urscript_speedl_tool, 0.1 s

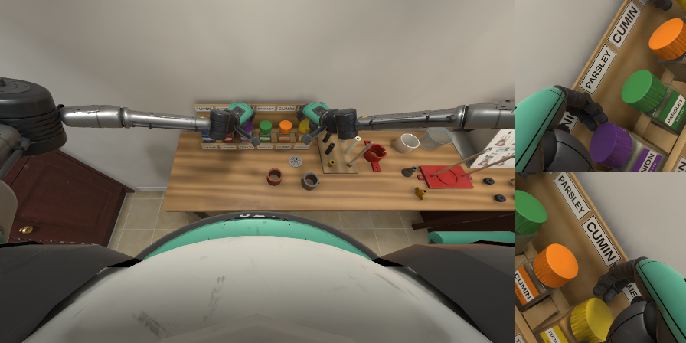R 187 512 452, 6 95 30, -44 -24 87, 54, tips 16 12 125, 24 81 125, 7 81 125, -10 40 66, -21 39 60. L -47 511 449, -5 95 31, -48 25 -84, 53, tips 15 -13 124, 24 -81 125, 6 -81 125, -10 -41 66, -22 -39 59. Base. Head 0 63. Camera 1433, 0 90 44, 100 0 0

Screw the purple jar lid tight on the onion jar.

speedl(in_tool([-0.007, 0.001, 0.000, -0.29, 0.45, -1.88]), a=5) # right
rq_move(112) # right
set_thumb([0.000, 0.000, 0.000]) # right
set_index([0.000, 0.000, 0.000]) # right
set_middle([0.000, 0.000, 0.000]) # right
set_ring([0.000, 0.000, 0.000]) # right
set_little([0.000, 0.000, 0.000]) # right
speedl(in_tool([0.004, -0.002, -0.002, -0.34, -0.54, -1.89]), a=5) # left
rq_move(114) # left
set_thumb([0.000, 0.000, 0.000]) # left
set_index([0.000, 0.000, 0.000]) # left
set_middle([0.000, 0.000, 0.000]) # left
set_ring([0.000, 0.000, 0.000]) # left
set_little([0.000, 0.000, 0.000]) # left
set_base([0.000, 0.000, 0.00])
set_head([0.00, 0.00])
